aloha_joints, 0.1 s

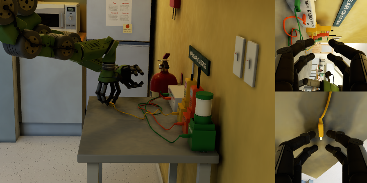R joints -50 40 29 23 36 -111 -132, 457 251 21, 0 0 -100, -79 -61 0, 21, tips 18 -18 146, 18 19 146, -18 17 147, -18 -15 147. L joints 42 29 35 1 127 -120 105, 599 336 109, 56 -83 0, 0 0 100, 29, tips 18 22 146, 18 -22 146, -18 -22 146, -18 22 147. Torso joints 727. Base. Camera 443 -1572 552, 8 96 -26, 100 -7 3
[0.741, 0.506, 0.611, 0.018, 2.224, -2.099, 1.840, 0.23, 0.018, 0.022, 0.146, 0.018, -0.022, 0.146, -0.018, -0.022, 0.146, -0.018, 0.022, 0.147, -0.872, 0.694, 0.498, 0.397, 0.627, -1.931, -2.305, 0.17, 0.018, -0.018, 0.146, 0.018, 0.019, 0.146, -0.018, 0.017, 0.147, -0.018, -0.015, 0.147, 0.727, 0.000, 0.000, 0.000]

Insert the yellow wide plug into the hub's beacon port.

[0.741, 0.504, 0.614, 0.017, 2.223, -2.099, 1.841, 0.23, 0.018, 0.022, 0.146, 0.018, -0.022, 0.146, -0.018, -0.022, 0.146, -0.018, 0.022, 0.147, -0.872, 0.691, 0.491, 0.400, 0.621, -1.920, -2.310, 0.11, 0.018, -0.014, 0.146, 0.018, 0.015, 0.146, -0.018, 0.012, 0.147, -0.018, -0.009, 0.147, 0.727, 0.000, 0.000, 0.000]
